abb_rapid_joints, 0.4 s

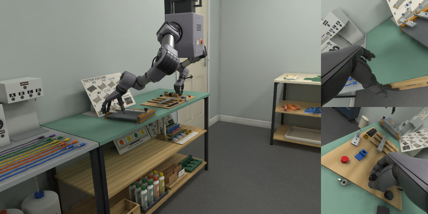R joints -19 64 66 112 -74 -115, 228 -603 27, 0 0 -100, 25 97 0, 20, tips 15 29 125, 22 64 125, 5 64 126, -11 40 66, -27 37 59. L joints -47 62 130 7 -43 56, 320 390 133, 0 0 -100, -100 0 0, 96, tips 15 12 123, 26 -105 124, 5 -106 125, -16 -106 122, -40 -102 103. Torso joints 638. Base. Camera -467 1658 541, 36 -90 -26, -93 -36 -4
T_ROB_R: MoveAbsJ [-18.8,63.9,65.8,111.7,-73.9,-114.6], vmax, fine, tool0;
T_ROB_R: g_MoveTo 20.0;
T_ROB_R: Set_thumb [14.8,28.9,124.8];
T_ROB_R: Set_index [22.0,64.3,125.1];
T_ROB_R: Set_middle [5.0,63.6,125.6];
T_ROB_R: Set_ring [-11.3,39.9,66.3];
T_ROB_R: Set_little [-27.0,37.5,59.2];
T_ROB_L: MoveAbsJ [-47.4,61.6,130.4,7.2,-43.3,56.3], vmax, fine, tool0;
T_ROB_L: g_MoveTo 96.0;
T_ROB_L: Set_thumb [15.0,12.0,123.1];
T_ROB_L: Set_index [25.9,-105.4,124.4];
T_ROB_L: Set_middle [5.0,-106.2,125.3];
T_ROB_L: Set_ring [-16.1,-106.3,121.7];
T_ROB_L: Set_little [-39.7,-102.0,103.2];
Set_torso [638.3];
Set_base [0.0,0.0,0.0];

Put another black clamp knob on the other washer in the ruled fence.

T_ROB_R: MoveAbsJ [-25.7,70.4,71.7,119.4,-69.3,-114.0], vmax, fine, tool0;
T_ROB_R: g_MoveTo 2.1;
T_ROB_R: Set_thumb [16.8,49.1,117.8];
T_ROB_R: Set_index [21.1,54.9,122.1];
T_ROB_R: Set_middle [5.0,54.1,121.4];
T_ROB_R: Set_ring [-11.3,39.9,61.2];
T_ROB_R: Set_little [-27.0,37.4,55.9];
T_ROB_L: MoveAbsJ [-46.9,60.8,130.5,7.7,-43.7,55.1], vmax, fine, tool0;
